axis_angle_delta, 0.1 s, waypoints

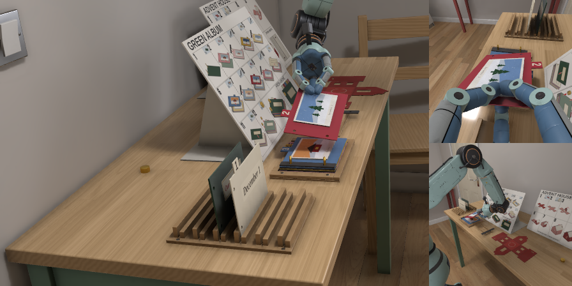R 393 185 110, -22 89 -40, 86 -1 -50, 0, tips 0 -6 146, 7 2 146, -9 7 147. Base. Camera 107 1459 503, 36 -86 -35, -93 -35 -11

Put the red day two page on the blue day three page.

position: -0.5 0.4 -2.0; rotation: -0.08 0.99 -0.12 4.8; gripper: 2.0; thumb: 0.0 1.9 -1.2; index: -2.5 -1.2 -2.1; middle: 2.5 -1.7 -2.1
base: 0.0 0.0 0.0
